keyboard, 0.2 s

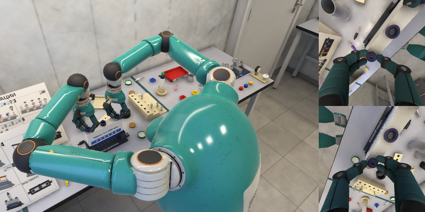R -159 753 755, 0 100 0, -94 0 33, 20, tips 0 -19 146, 12 18 147, -12 19 147. L -271 752 671, -1 100 -1, 95 1 -32, 20, tips 0 19 146, 12 -17 147, -12 -19 146. Base. Camera 924, 3 67 74, 100 -4 0

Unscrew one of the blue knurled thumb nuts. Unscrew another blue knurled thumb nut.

R> w1 q1 x18 thumb 0 4 0 index 0 -3 0 middle 0 -3 0 L> x7 thumb 0 2 -1 index 0 3 -1 middle 0 3 0
